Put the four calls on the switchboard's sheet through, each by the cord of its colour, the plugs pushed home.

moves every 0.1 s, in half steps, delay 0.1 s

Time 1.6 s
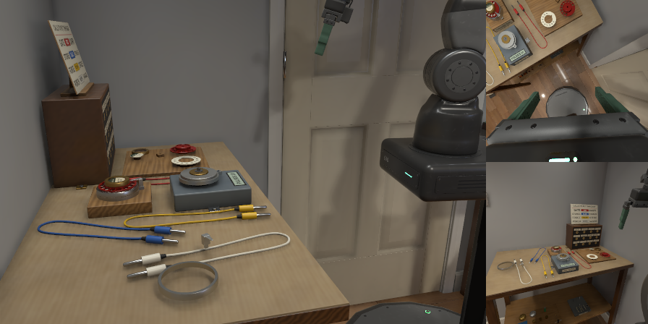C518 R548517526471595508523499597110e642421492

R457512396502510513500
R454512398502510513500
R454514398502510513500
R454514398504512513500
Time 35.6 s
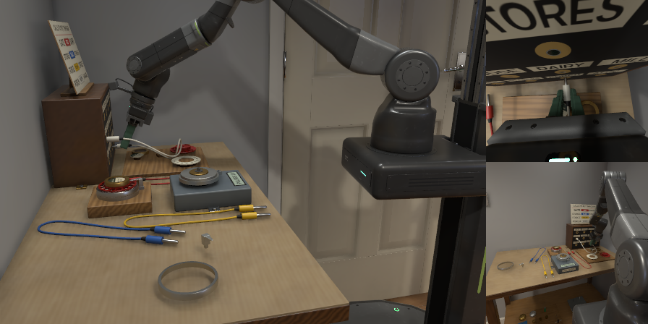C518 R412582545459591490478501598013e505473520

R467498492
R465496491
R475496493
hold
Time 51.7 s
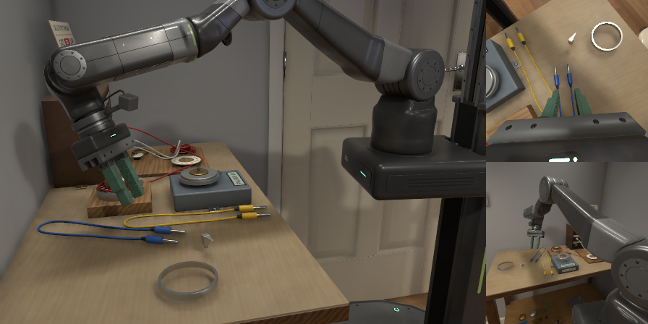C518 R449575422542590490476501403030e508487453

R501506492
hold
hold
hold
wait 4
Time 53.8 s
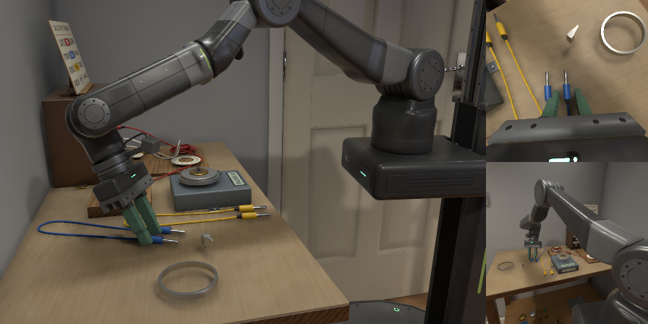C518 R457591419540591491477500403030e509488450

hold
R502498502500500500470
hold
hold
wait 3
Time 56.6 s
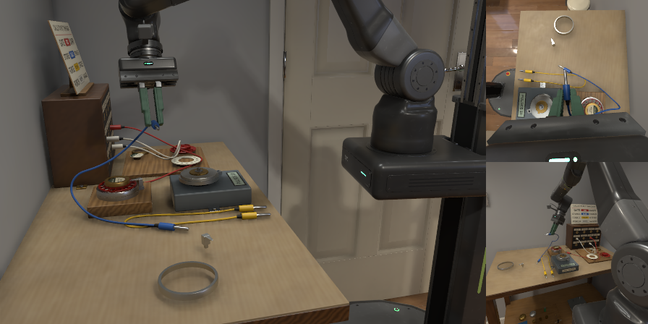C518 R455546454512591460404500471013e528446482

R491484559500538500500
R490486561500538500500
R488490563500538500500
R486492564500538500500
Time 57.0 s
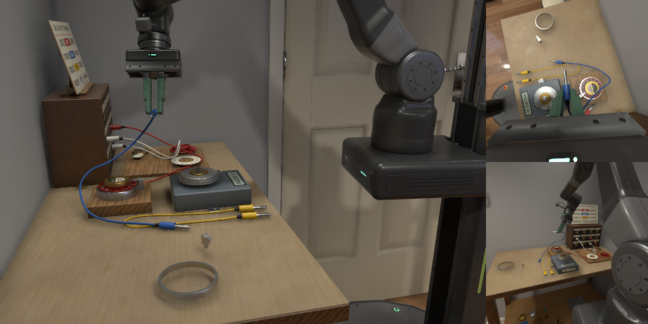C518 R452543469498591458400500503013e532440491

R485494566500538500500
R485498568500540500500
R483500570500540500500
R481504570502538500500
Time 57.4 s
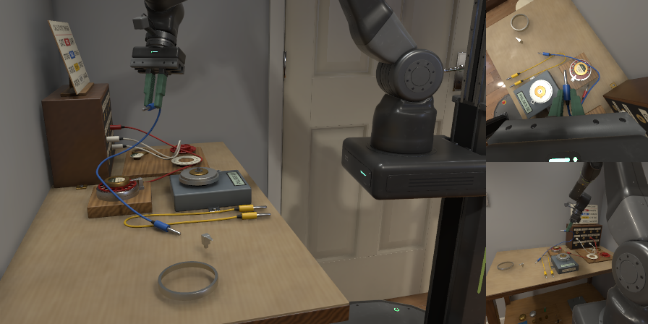C518 R448542482488590459404500529013e534439495

R480506572502538500500
R480508574500538500500
R480508576500538500500
R478508573500540500500
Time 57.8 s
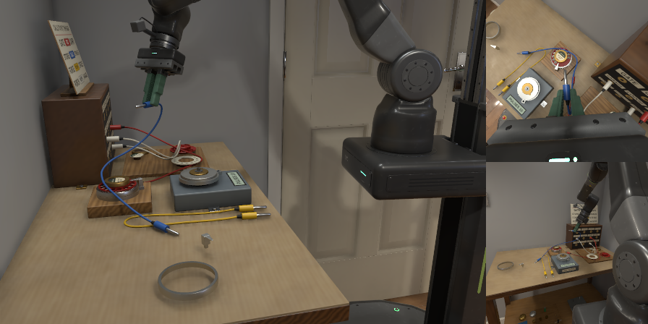C518 R444544498477590464416500555013e534439501

R478508573502540502500
R480508574502538502500
R482508574500538500500
R480518572500538500500
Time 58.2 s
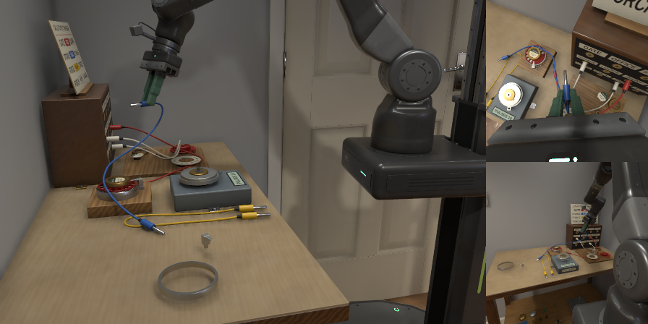C518 R439546514467590473436500577013e532440506

R483534566500538500500
R486560554502538500500
R488582544502536500500
R484592530500530500500
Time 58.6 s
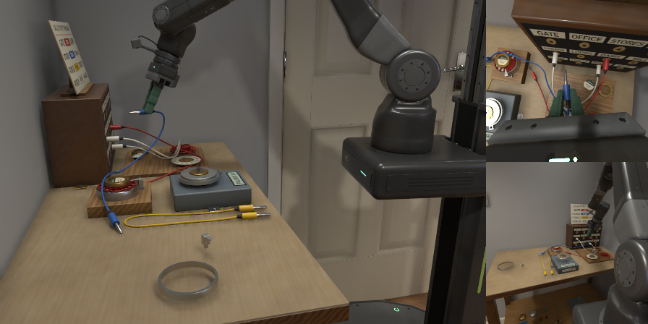C518 R435556527461591483460500592013e528444511

R477588516500524500500
R467578504502516500500
R462566495502510502500
R465552493500506502500
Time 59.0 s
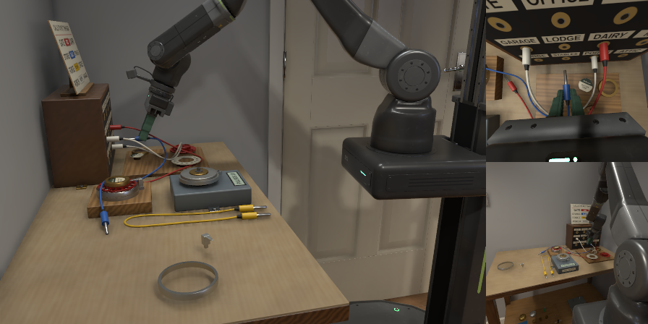C518 R429575530459591489475500597013e517455512

R473536493
R483520495
R493506497
hold
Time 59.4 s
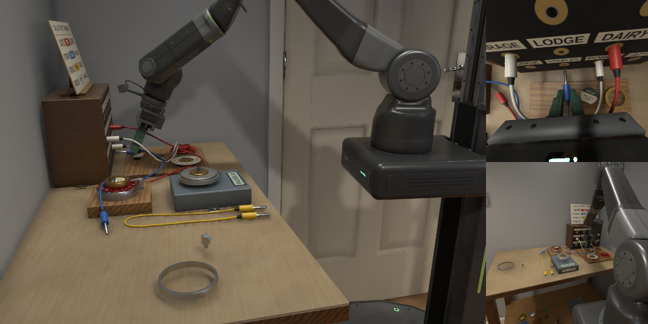C518 R423582529458590490477500597013e510463511

R502498498
R502498498500502500500
hold
hold
hold
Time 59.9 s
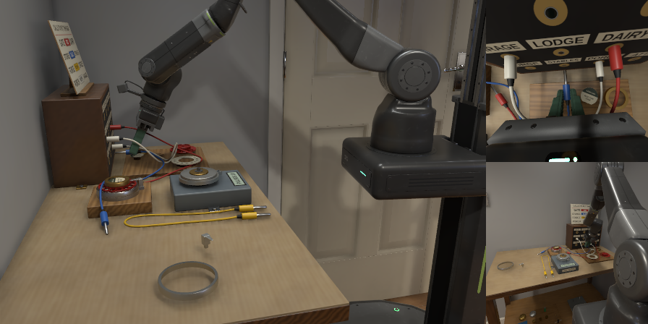C518 R423582529458590490478500597013e510464511

hold
R502498498
R503498496
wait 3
R496500499500500498500
R490500498
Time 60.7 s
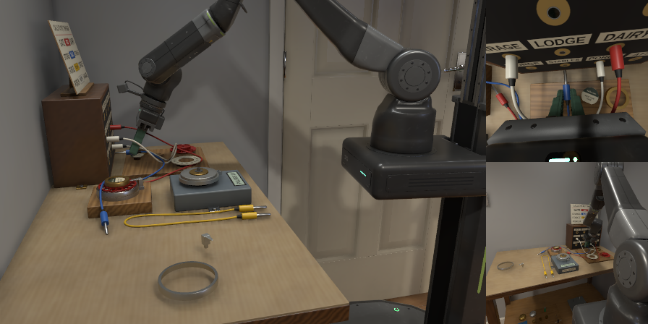C518 R423582529458590490478500597013e510463511

R489500496
R489498496
R487498495
R485498495
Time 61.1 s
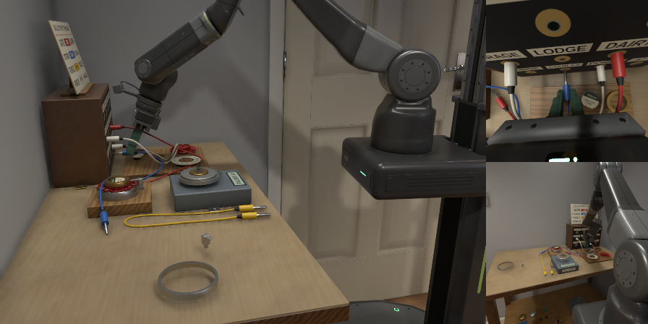C518 R420582528459591490478500597013e509465510

R479498494
R477498494
R473498493
R469498492
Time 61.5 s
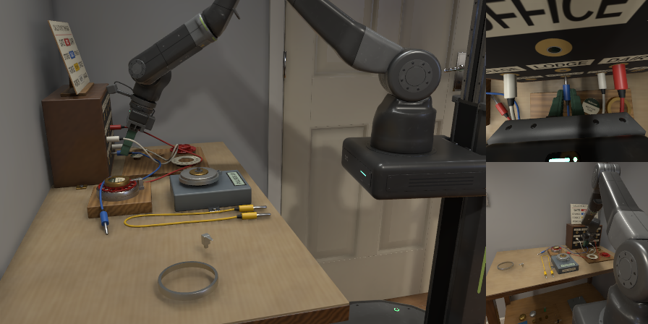C518 R417582528460591490478501597013e507468510

R465498491
R465498491
R475498493
hold
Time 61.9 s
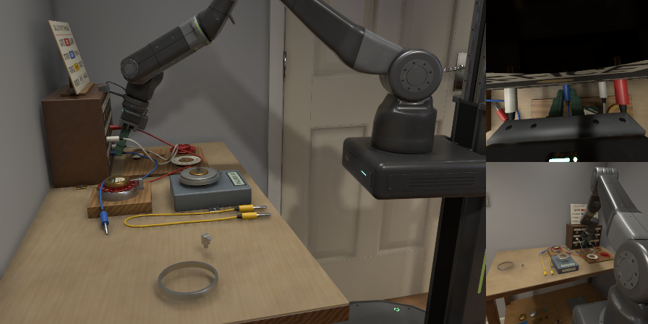C518 R413582527462592490478501597013e505471509

hold
R491500496
R500500500501500506517
R502498498
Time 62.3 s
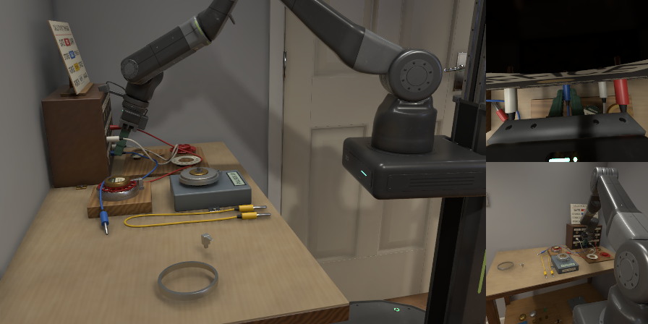C518 R413582527461592491478500598013e505471509

hold
hold
R504498501
R504496501500500502500
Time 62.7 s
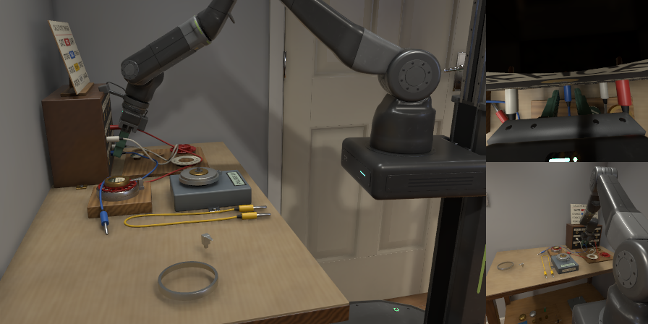C518 R413582526460591491478500597030e505470509

hold
hold
hold
R514474503500498500500
R529448506500494500500
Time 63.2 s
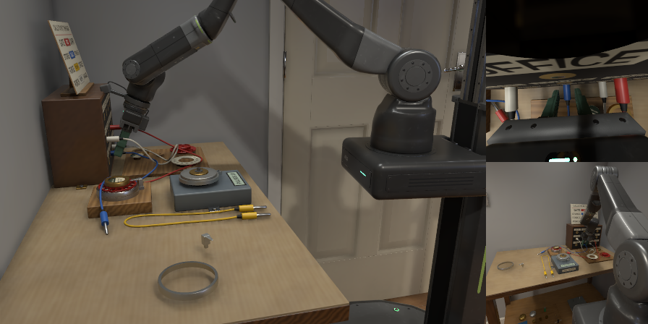C518 R413582527460591491478500597030e506470509

R548426507500484500500
R557424503500472498500
R554434486500464498500
R543450465501462496500
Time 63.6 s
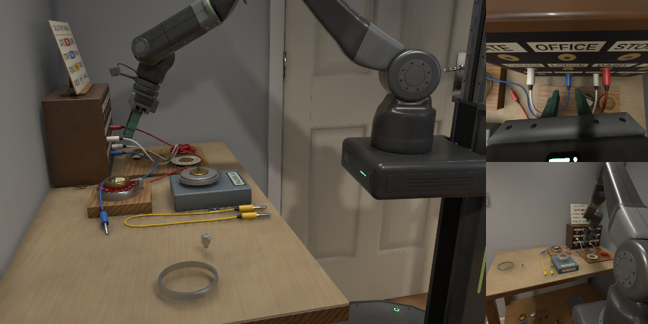C518 R422569528461591486466500594030e514458511

R533468445503462496500
R527480432502462498500
R524484425500462498500
R524484425501462496500
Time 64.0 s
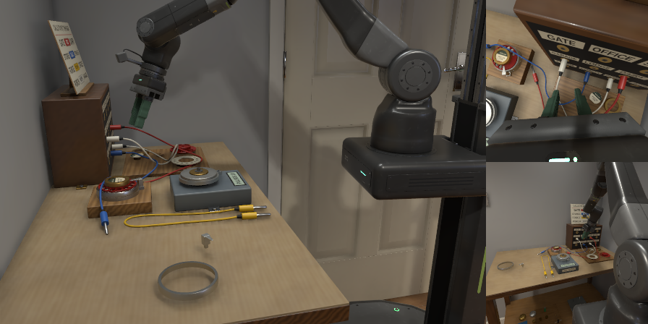C518 R429561517468592477441499581030e520451508

R522484425503462496500
R522488425502462498500
R518490428502464498500
R515494432502464498500
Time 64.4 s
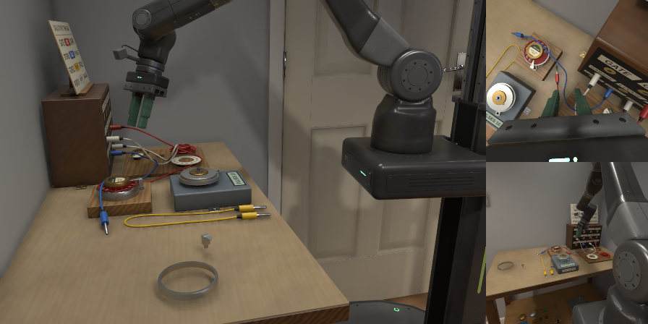C518 R434558501477593471421500561030e522449501

R511498433502462498500
R506504436500462498500
R500510437500462500500
R497514440502462500500
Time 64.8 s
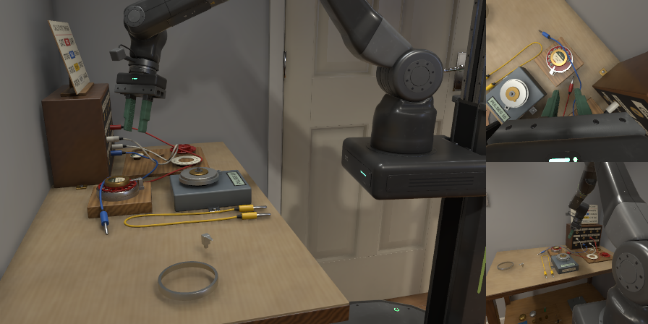C518 R436558487487594468407500537030e520451495

R495514438502462500500
R494514434502464498500
R491514429504464499500
R490516423504464501500
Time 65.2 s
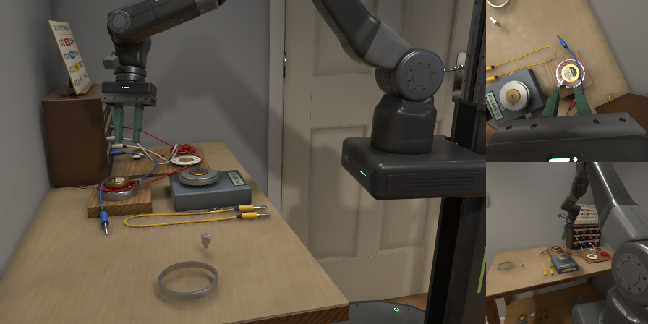C518 R434561473497594467400500509030e516456488

R489518417504462501500
R488518412504462501500
R486528414504464503500
R484536422504468503500
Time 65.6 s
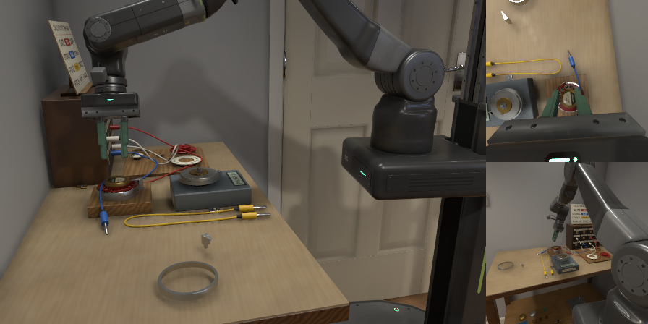C518 R432565455506595471402501481030e511465478

R486538442504476501500
R491530464502484500500
R495516481500492502500
R499504494498496502500
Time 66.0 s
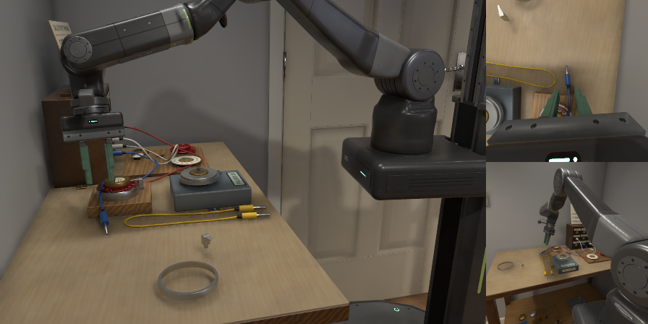C518 R428573442511596475407501463030e506477469

R500500500
R502500502500500500500
hold
hold
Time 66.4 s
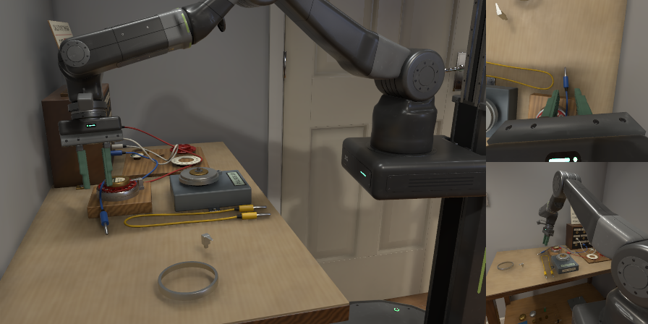C518 R428574441511596475408500461030e506478468

hold
hold
hold
R501498504
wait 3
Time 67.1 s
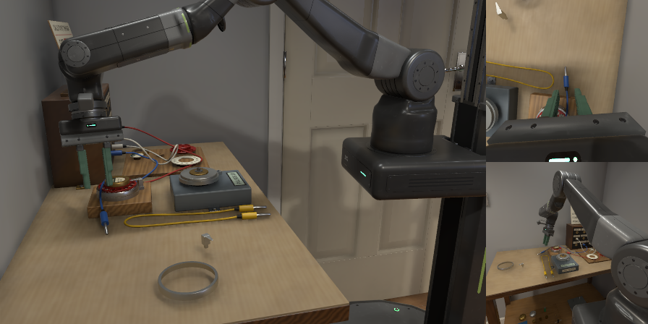C518 R428574441511596475408500461030e506478468

R505508497506502503500
R507520493513502507500
R508530489517502507500
R508536489519502508500
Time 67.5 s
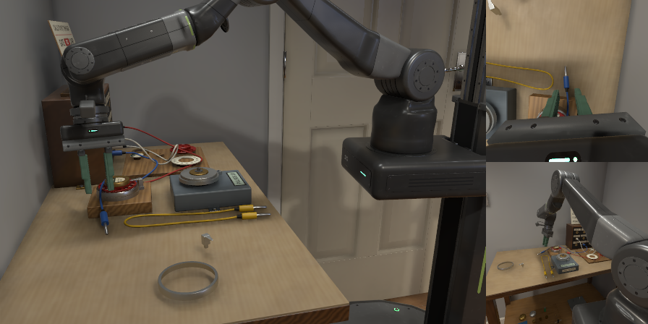C518 R429577440508598481408500462030e506478466

R508538491515502507500
R505536493507502503500
R505534497504502503500
R502530498
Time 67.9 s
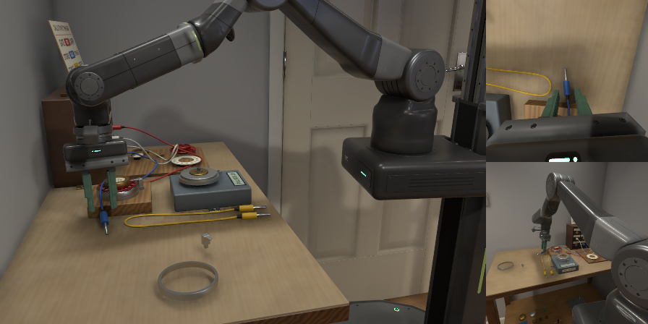C518 R430586438504599489407500463030e507481461

R502514498
hold
hold
R502498502500500500470
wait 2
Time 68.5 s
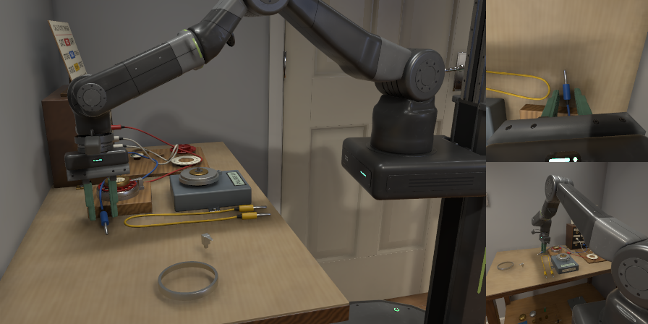C518 R430589438504599490407500464030e506483460

hold
hold
hold
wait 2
R502468500498504500500
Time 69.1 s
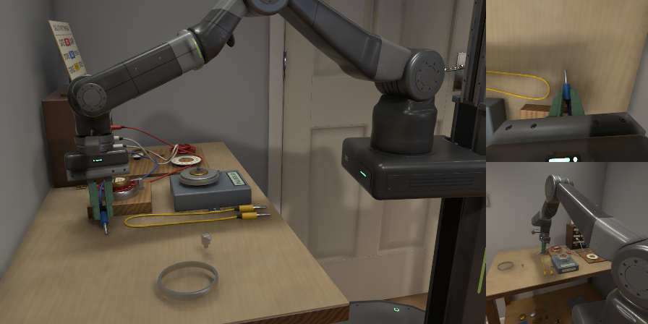C518 R430589438504599490407500464013e506483460

R502436502498510500500
R505406507496516499500
R507398516496520499500
R510396532494526497500
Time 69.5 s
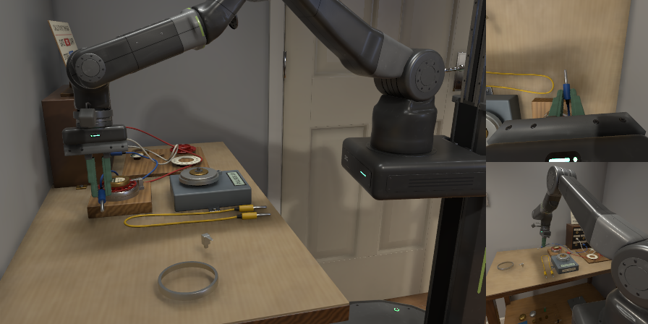C518 R430574438503599488404499472013e509476462

R513404551493530497500
R517420572492534499500
R521434583492536500500
R522444588490538500500
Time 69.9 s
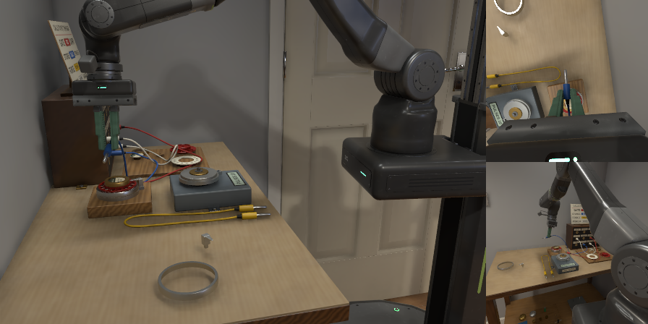C518 R433556451500598482400500495013e516461471

R522450590490538500500
R517454591492538500500
R515458590492538500500
R512464590494536501500
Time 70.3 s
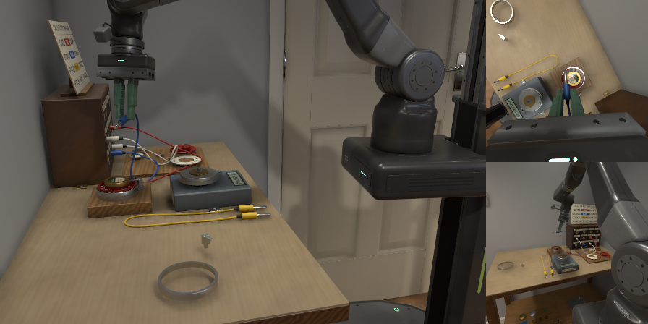C518 R437545470494597476403500524013e524449484

R508470589493536503500
R501476590493538503500
R499480591493538503500
R495486591495538503500
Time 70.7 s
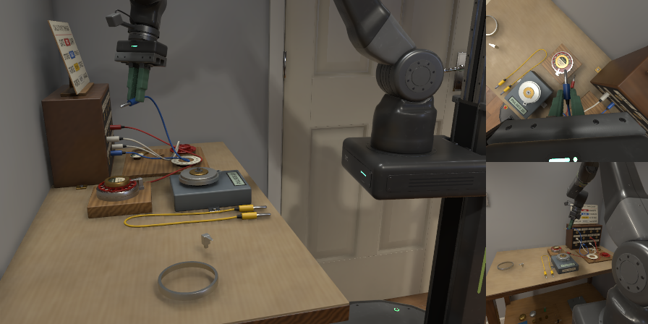C518 R438539489485595473413500550013e530442494

R493490590495538505500
R489496592497538506500
R487498591497538504500
R485500591497538504500
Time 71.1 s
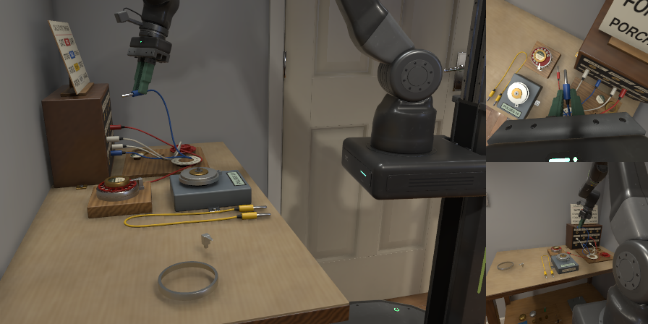C518 R436538509475594476431500572013e532441502

R484500593497538506500
R486504593497538506500
R488510593497538506500
R488528595499536506500
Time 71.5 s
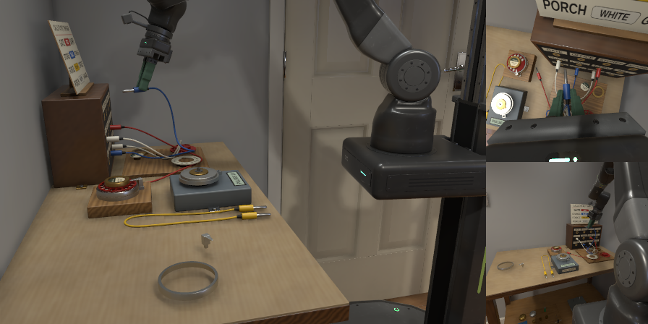C518 R432539529465592482454501589013e531442510

R487546591499532504500
R473556566499524504500
R458550539502516502500
R455534512502510502500
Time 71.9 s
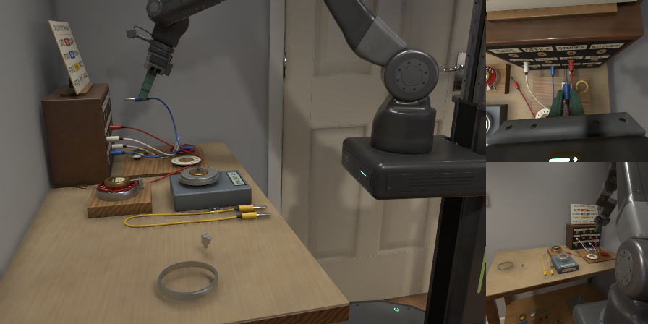C518 R427549546460591489474501597013e525448518

R460518496
R475506493
R491502496500502500500
hold
